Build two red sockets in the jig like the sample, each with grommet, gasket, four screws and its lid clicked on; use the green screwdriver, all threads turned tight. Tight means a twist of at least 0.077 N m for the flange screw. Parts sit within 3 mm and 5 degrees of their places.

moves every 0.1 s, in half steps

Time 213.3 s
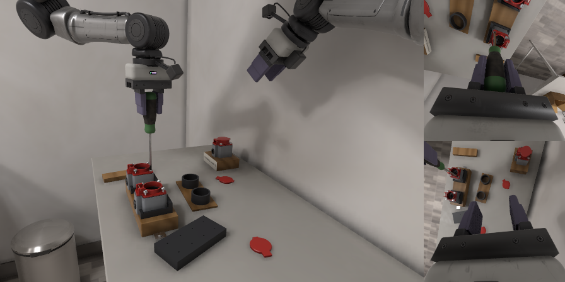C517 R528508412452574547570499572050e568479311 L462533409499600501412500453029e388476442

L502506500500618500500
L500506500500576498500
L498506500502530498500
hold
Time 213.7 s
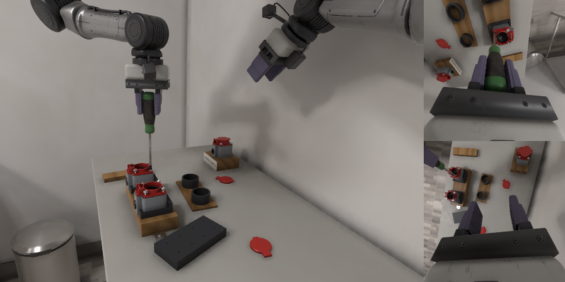C517 R528508412452574547570500572050e568479311 L462533409500600501400500494029e393470450

hold
L502506500500546500500
L502506500500588500500
L502506500500608500500
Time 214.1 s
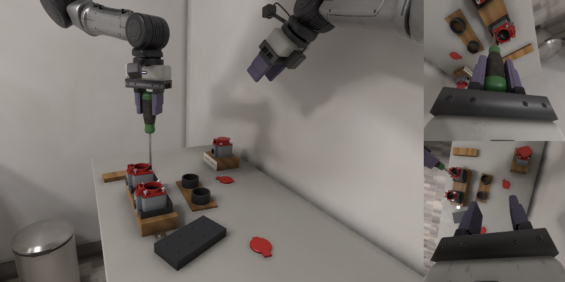C517 R528508412452574547570499572050e568479311 L462533409500600500406500533029e397467454

L500506500500604498500
L500506500502568498500
L500506500502528498500
hold
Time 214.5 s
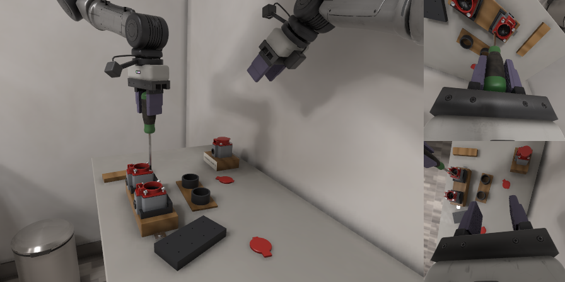C517 R528508412452574547570500572050e568479311 L462533409500600500425500566029e403462459

hold
L500498502500496500500
L500492502502488500500
L500490500502476500500
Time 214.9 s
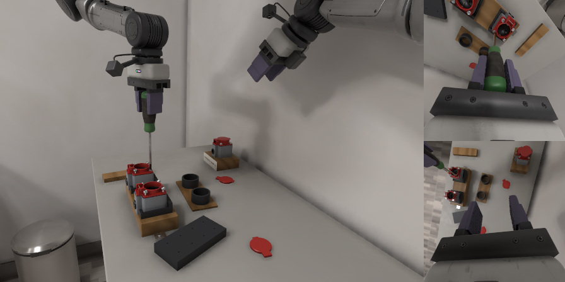C517 R528508412452574547570499572050e568479311 L462532409500600501421500562029e402462459

L500494500500466500500
L500496500500452500500
L500494500500440500500
L500488500500416500500
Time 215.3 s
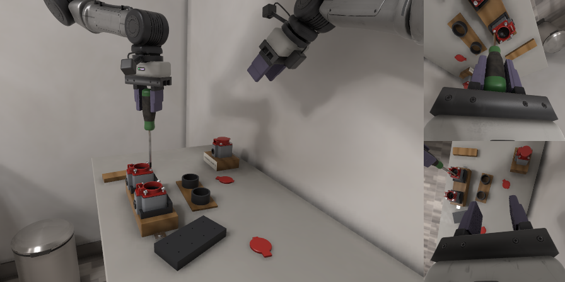C517 R528508412452574547570499572050e568479311 L462531409500600501404500527029e398465455

L500482500500394498500
L498486500500382500500
L496494501500378500500
L492500503500378500500e461536445
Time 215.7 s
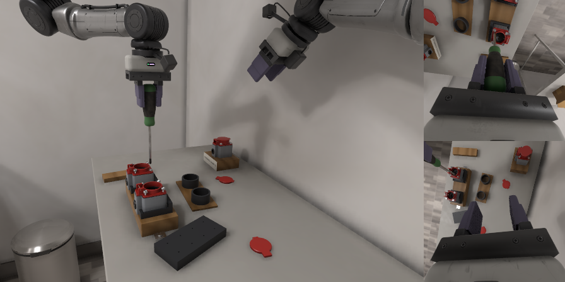C517 R528508412452574547570500572050e568479311 L462528410500600500416500445029e389474445

L488500504500378500500
L486500504502378500500
L484500504500378500500
L483502505500378500500
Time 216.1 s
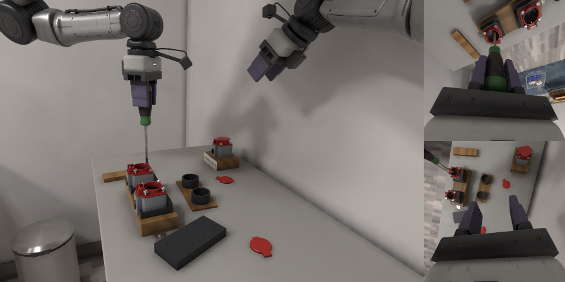C517 R528508412452574547570500572050e568479311 L459528410499600500479500402029e381480432

L481500507500378500500
L479500505500378500500
L479500505500380500500e471516430
L481500507500380502500e477516429
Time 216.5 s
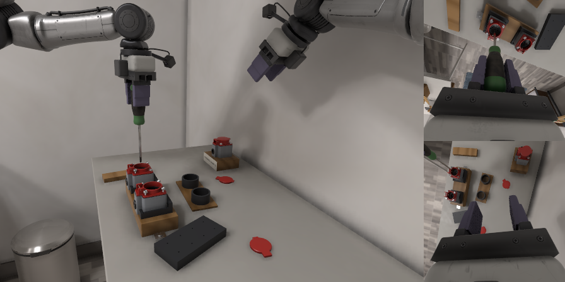C517 R528508412452574547570500572050e568479311 L455528412500600499562500421029e373485417

L483500507500378500500e482516424
L483500505500378500500
L483500505500378500500
L487500506500378500500
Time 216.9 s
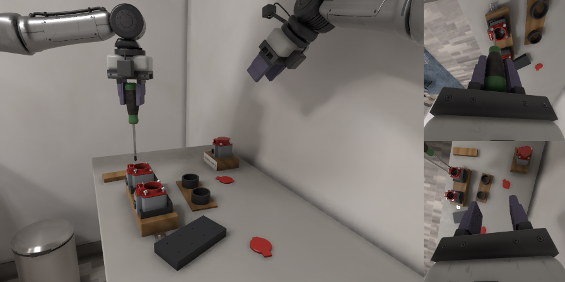C517 R528508412452574547570500572050e568479311 L451528413500600498600500509029e371488399

L490500503500378502500
L494500503500378502500e526516403
L498500502502378500500
L498502502502378500500
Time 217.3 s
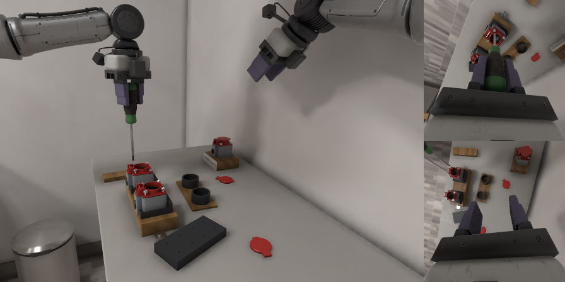C517 R528508412452574547570499572050e568479311 L449528414501600499555500583029e376491378

L500504498500380500500e561508396
L502504500500380500500
L502504502500386502500e577498409
L502502500500426502500
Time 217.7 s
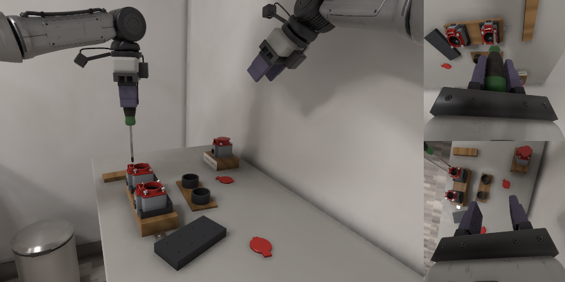C517 R528508412452574547570499572050e568479311 L449530414501600499476501597029e390492357

L502500500
L500498502502496500500
hold
hold
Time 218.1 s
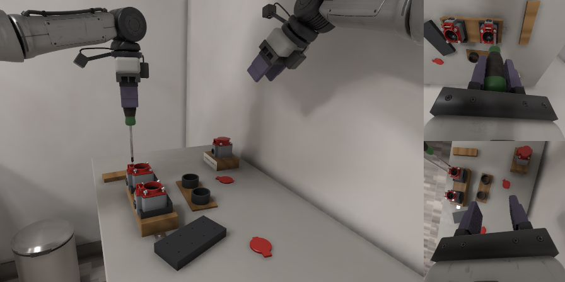C517 R528508412452574547570499572050e568479311 L449529414501600500471500596029e393492354

L502510500500506500500
L502520502500518500500
L500516502500556498500e457504547
L500508500500598498500e429504581
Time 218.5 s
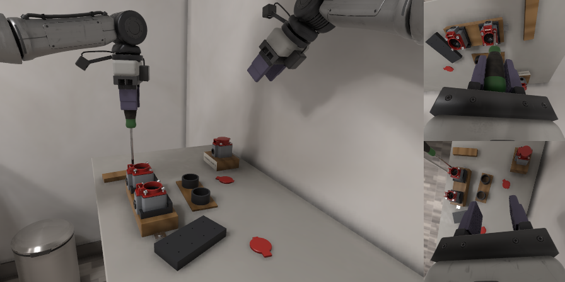C517 R528508412452574547570499572050e568479311 L449531414501600499498501600029e390492359

L500508500500620498500e420498601
L500508498502624500500e429492608
L500508498502626500500e440488608
L500508500502626498500e449484607
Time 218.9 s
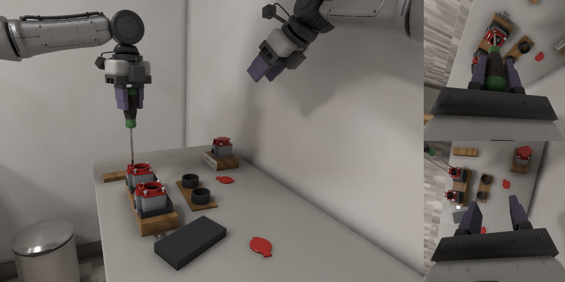C517 R528508412452574547570500572050e568479311 L449531414500600499576501564029e375491380

L500508500500626498500e461480605
L500508500500626500500e471478602
L500508500502626500500e480476596
L500508500502626498500e485474589
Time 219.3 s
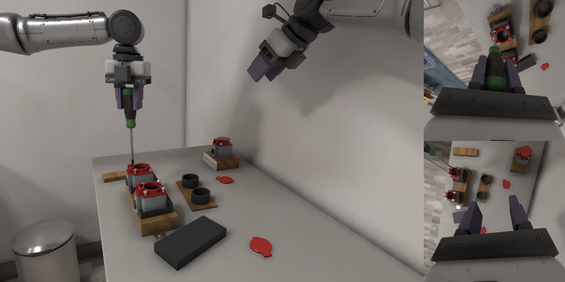C517 R528508412452574547570499572050e568479311 L449531414499600499598501481029e369487401

L500508500502626498500e491472584
L500508500502626498500e498470581
L502508502502624500500
L502508502500624500500
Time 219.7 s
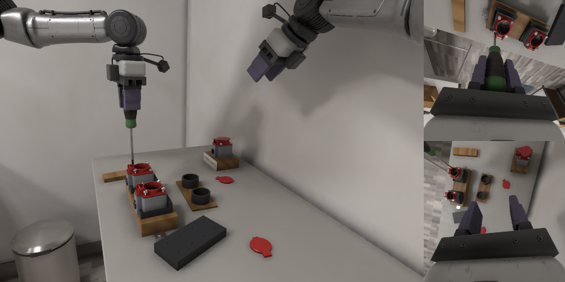C517 R528508412452574547570499572050e568479311 L449531414498600499546500411029e368481418

L502508502500626498500
L500508500502626498500
L500508500502626498500
L502508500502626498500
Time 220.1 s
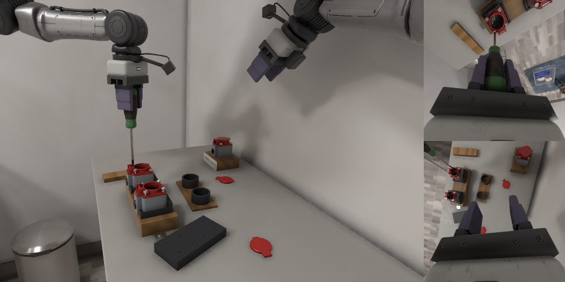C517 R528508412452574547570499572050e568479311 L449531414499600500459500409029e371475432

L502508500500626498500e524466563
L502508500500626498500e528466563
L502508500500624498500e531466558
L502508498502626498500
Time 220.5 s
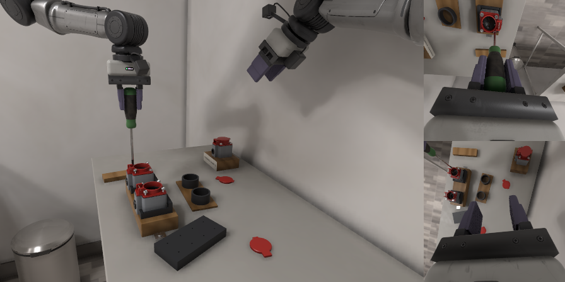C517 R528508412452574547570499572050e568479311 L449531414500600501403500475029e376468445

L502508498502626498500
L502508498500626498500
L502508500500626500500
L502508498500626498500
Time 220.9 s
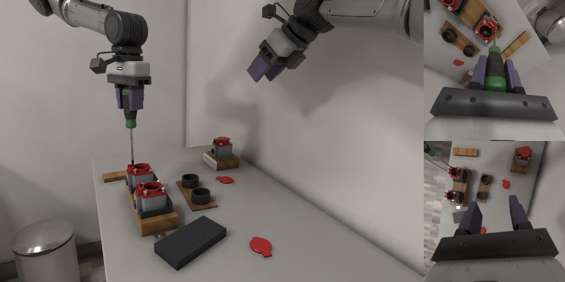C517 R528508412452574547570499572050e568479311 L449531414500600500414500551029e384460456

L500508498500626498500
L500508498500616498500
L500502498502572500500
L502496498502516500500e495502497
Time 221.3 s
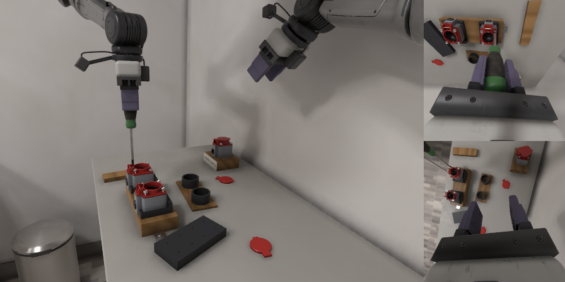C517 R528508412453574547570499572050e568479311 L449531414501600500472500596029e394452464

L500492500500452500500e453530469
L500490500500404500500
L498494500500380500500
L500498500502376500500
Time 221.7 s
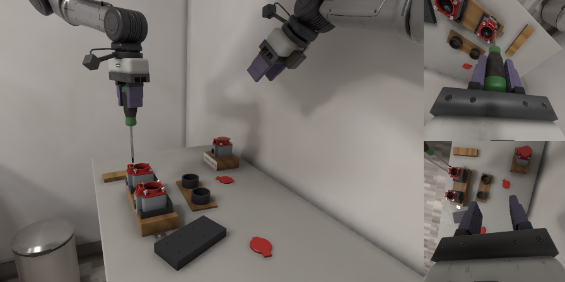C517 R528508412452574547570500572050e568479311 L449530414501600500418500557029e384459456

L500500502502376500500
L500500500500378500500
L500500500500378500500
L498502500500376500500
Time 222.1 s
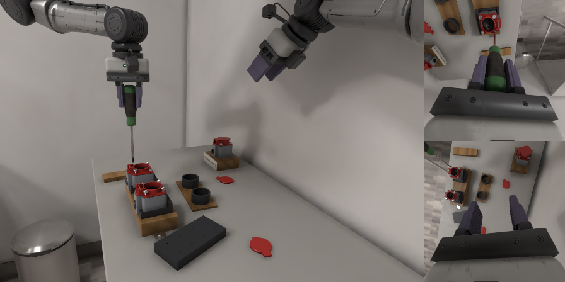C517 R528508412452574547570500572050e568479311 L449530414500600501404500471029e376468445

L498502500500376500500
L500500500502376500500
L500500500502376500500
L500500498500376500500
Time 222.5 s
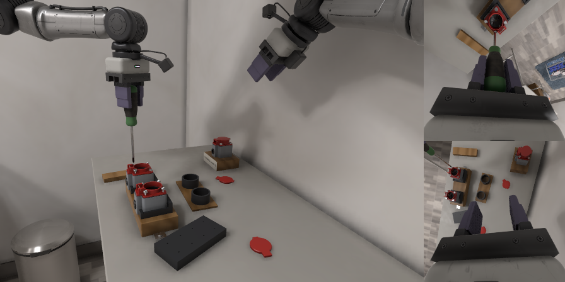C517 R528508412452574547570500572050e568479311 L449530414499600501453500412029e370475432

L498500498500380500500e488524449
L500500500500382500500
L502500500500380500500e494522446
L502502498500378500500
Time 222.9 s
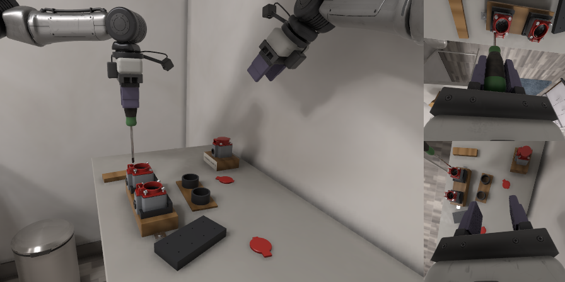C517 R528508412452574547570500572050e568479311 L449530414499600499548500412029e368480421

L500500500500376500500
L500500498500376500500
L500500498500378500500
L502500498502378500500
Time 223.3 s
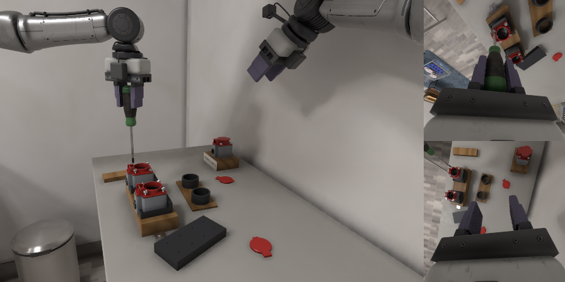C517 R528508412452574547570500572050e568479311 L449530414500600498598500482029e368486404

L502500500502376500500e517524412
L502500500500376500500
L500500500500376500500
L502500500500376500500
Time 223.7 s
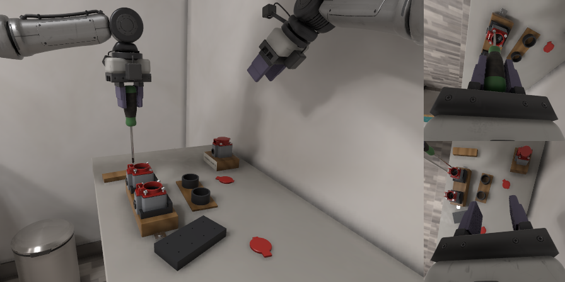C517 R528508412452574547570500572050e568479311 L449530414501600499575500566029e373491384

L502500500500378500500
L502500502500376500500
L502500500500376502500
L502500500500382502500
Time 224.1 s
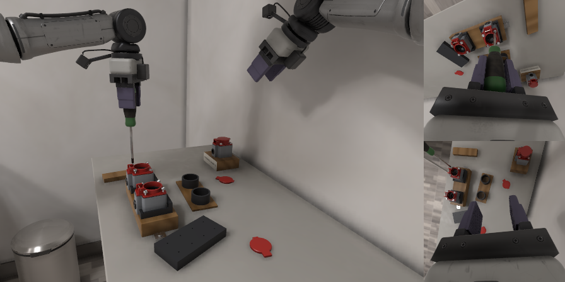C517 R528508412452574547570500572050e568479311 L449530414501600499495501600029e388492360

L502500500502422500500
hold
hold
hold
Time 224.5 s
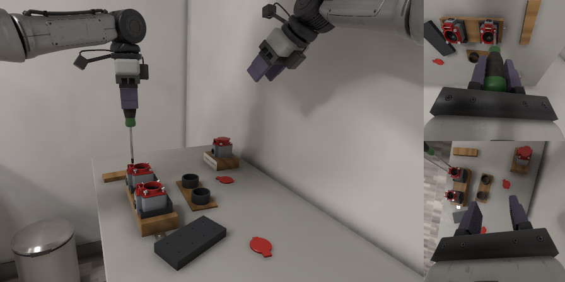C517 R528508412452574547570499572050e568479311 L449530414501600500472500596029e396491351

L502498502500500500500
hold
L500502500500502500500
L500512500500506500500e491502509
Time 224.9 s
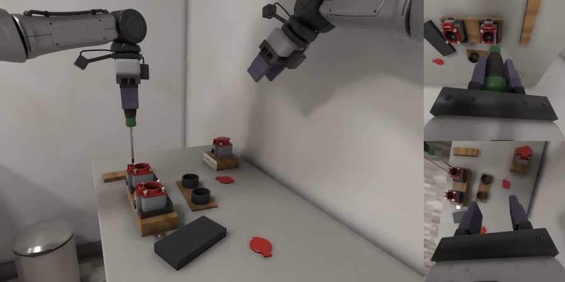C517 R528508412452574547570499572050e568479311 L449530414501600500472500596029e396491352

L500514500500528500500e472504527
L500508502500572500500e443506561
L500508500500608500500e422504589
L500508500500624500500e419500603
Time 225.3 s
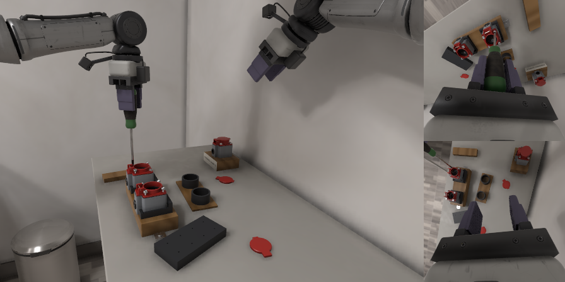C517 R528508412452574547570499572050e568479311 L449531414501600499517501599029e386492363

L500508498502626500500e427494606
L500508498502626498500e437490607
L500508500502626498500e447484607
L500508500500626500500e459480605
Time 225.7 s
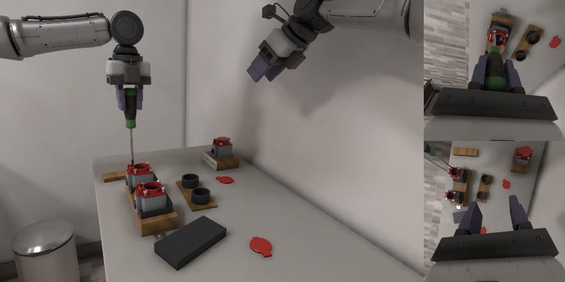C517 R528508412452574547570500572050e568479311 L449532414500600498592501538029e373491385

L500508500502626500500e469476602
L500508500502626498500
L498508502502624498500
L500508502502624498500
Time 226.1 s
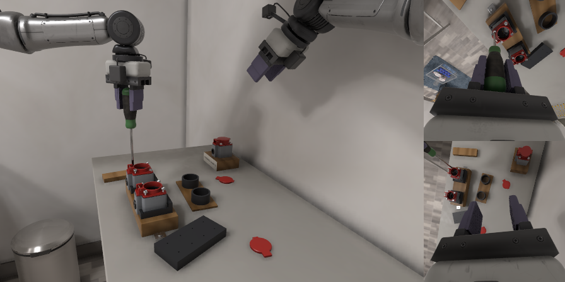C517 R528508412452574547570499572050e568479311 L449532414499600498592500462029e368486405

L500508502502626498500
L502508502502626498500
L502508500502626498500
L502508500502626498500e511470573
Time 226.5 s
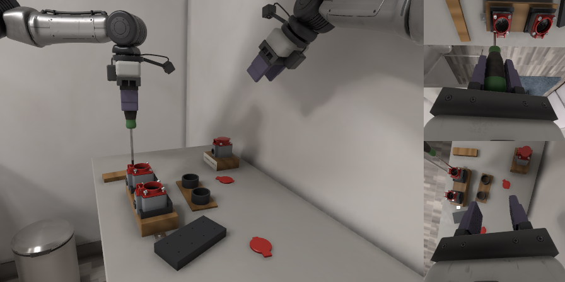C517 R528508412452574547570499572050e568479311 L449532414498600499517500401029e368480421

L502508500502626498500e513468571
L502508500500626498500e516468566
L502508500502626498500
L502508500502626498500
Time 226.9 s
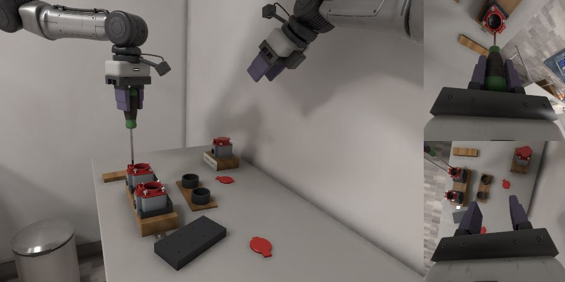C517 R528508412452574547570499572050e568479311 L449532414499600501433500425029e372473435

L502508500500626498500
L502508500500626498500
L502508498500624498500
L502508498502624498500
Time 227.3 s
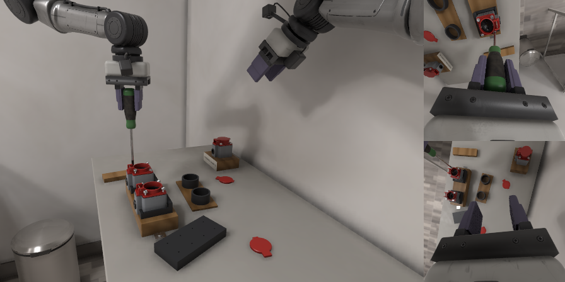C517 R528508412452574547570499572050e568479311 L449532414500600501400500505029e377467447

L502508498500626498500
L502508498500626498500e549458557
L502508498500626500500e557456556
L502508498500626500500
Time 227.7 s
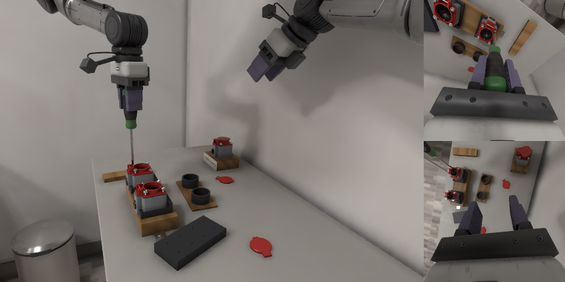C517 R528508412452574547570499572050e568479311 L450532414500600500442500581029e387458458

L500504498500602498500
L498498498
L500492498502488500500
L500490498500430500500
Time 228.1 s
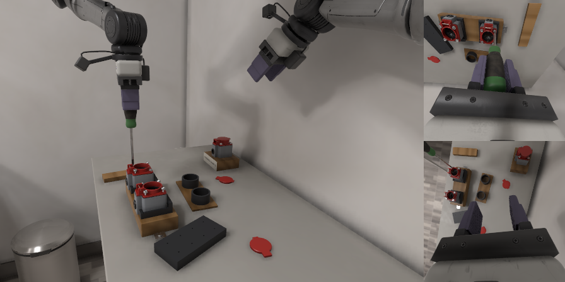C517 R528508412452574547570499572050e568479311 L450531414501600500460500592029e392453463

L500492500500392500500
L498496500500378500500
L500498500500376500500
L500500500500376500500
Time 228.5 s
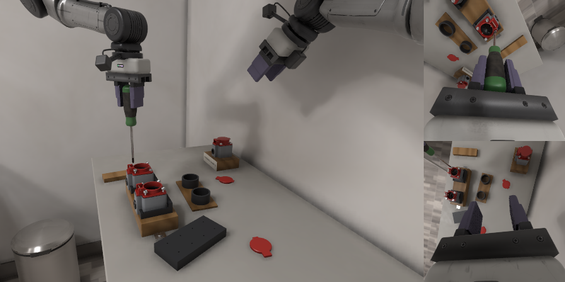C517 R528508412452574547570500572050e568479311 L449530414501600500404500528029e381462453

L498502500500376500500
L500502500502378500500
L498500500500378502500
L500500500500376500500
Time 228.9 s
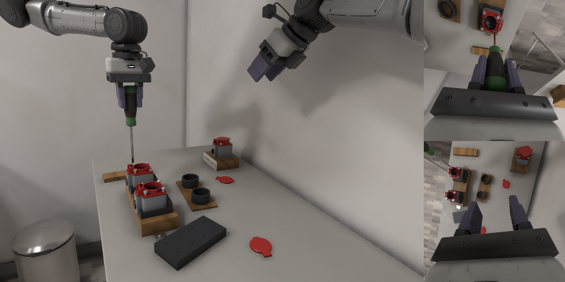C517 R528508412452574547570500572050e568479311 L449530414500600500418500443029e374470441

L500500500500376500500
L500502500500376500500
L500500500500376500500e485530444
L500500500500376500500
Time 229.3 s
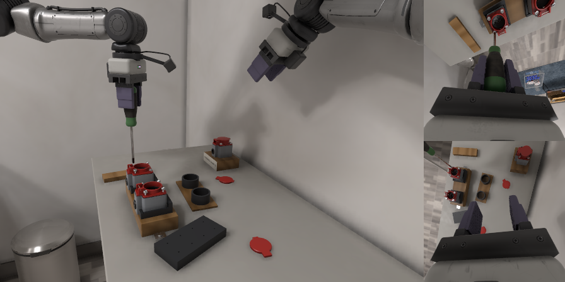C517 R528508412452574547570500572050e568479311 L449530414499600500494500400029e369476429

L500500498500376500500
L500500498500378500500
L500500498500378500500
L500500500500378502500
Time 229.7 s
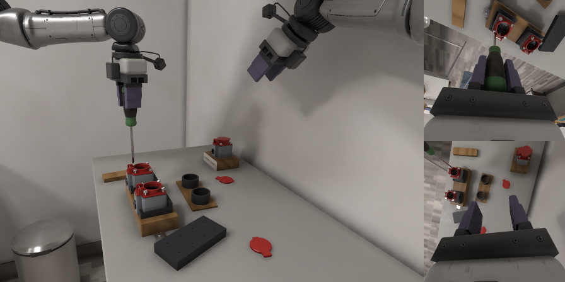C517 R528508412452574547570500572050e568479311 L449530414500600499574500433029e367483414

L502500500500376502500
L502500500502376500500e510524418
L500500498502376500500
L500500500500376500500
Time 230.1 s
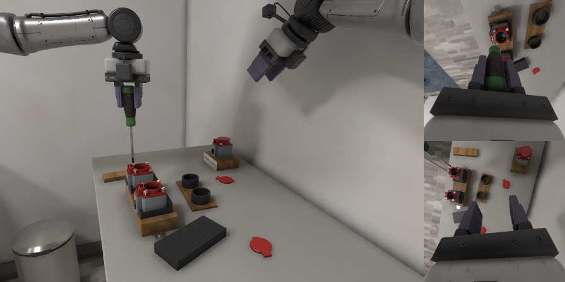C517 R528508412452574547570500572050e568479311 L449530414500600499599500517029e369488396

L502500498500378500500
L502500500500378500500e540518401
L502500500500376500500
L502500502502376500500e559510396
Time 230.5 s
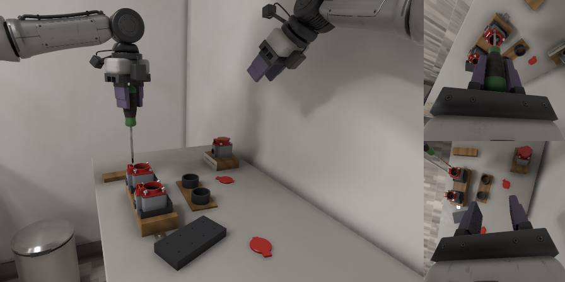C517 R528508412452574547570500572050e568479311 L449530414501600499548501587029e378492375

L502500500502378502500
L502500500500378502500e580498399
L502500500500398500500
L502500500502446500500
